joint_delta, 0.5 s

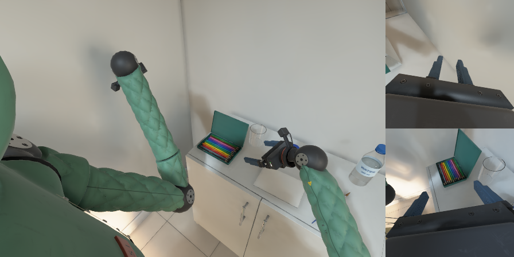R joints 28 32 -36 115 -106 63 -34, 702 -20 159, 19 82 -54, 98 -20 5, 110. L joints 35 -13 30 140 -35 -103 99, 605 500 370, 57 54 -62, 10 70 71, 34. Torso joints 745. Camera 154 -196 764, 55 51 -66, 64 -77 -6

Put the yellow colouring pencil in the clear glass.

R534449416453473559485500 L391525500457787551566500 T502
